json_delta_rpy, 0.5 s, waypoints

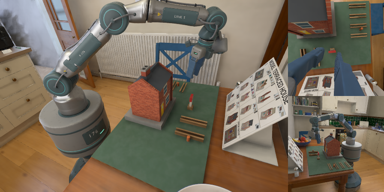R 559 401 982, -21 3 -98, 20 98 -1, 34. Base. Camera 774 -278 1341, -52 63 -57, 81 58 -9

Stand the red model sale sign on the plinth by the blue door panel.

{"arm": {"position": {"x": 8.1, "y": 9.6, "z": -87.7}, "rotation": {"roll": 1.1, "pitch": 3.5, "yaw": 20.0}, "grip": 0.63}}
